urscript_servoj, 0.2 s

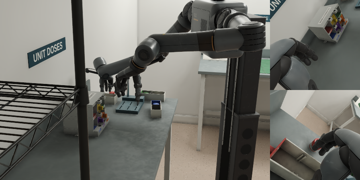R joints 26 30 -20 54 8 -95 125, 525 -493 70, -1 1 -100, -48 -88 -1, 72, tips 17 2 124, 28 91 125, 6 91 125, -13 40 67. L joints 26 89 -33 117 101 -48 -26, 522 290 311, 1 1 -100, -58 81 1, 72, tips 17 -2 124, 28 -91 125, 6 -91 124, -13 -40 66. Torso joints 883. Base. Camera 764 1594 771, -19 -93 -31, -98 20 0
servoj([0.4496, 0.5220, -0.3505, 0.9425, 0.1397, -1.6665, 2.1810]) # right
rq_move(63) # right
set_thumb([0.017, 0.002, 0.124]) # right
set_index([0.028, 0.091, 0.125]) # right
set_middle([0.006, 0.091, 0.125]) # right
set_ring([-0.013, 0.040, 0.067]) # right
servoj([0.4582, 1.5483, -0.5772, 2.0468, 1.7642, -0.8423, -0.4457]) # left
rq_move(63) # left
set_thumb([0.017, -0.002, 0.124]) # left
set_index([0.028, -0.091, 0.125]) # left
set_middle([0.006, -0.091, 0.124]) # left
set_ring([-0.013, -0.040, 0.066]) # left
set_torso([0.883])
set_base([0.000, 0.000, 0.0000])

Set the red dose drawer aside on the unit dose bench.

servoj([0.4719, 0.5043, -0.3679, 0.8721, 0.1411, -1.6207, 2.1900]) # right
rq_move(62) # right
set_ring([-0.013, 0.040, 0.066]) # right
servoj([0.4590, 1.5470, -0.5778, 2.0460, 1.7635, -0.8431, -0.4454]) # left
set_base([0.000, 0.000, -0.0003])
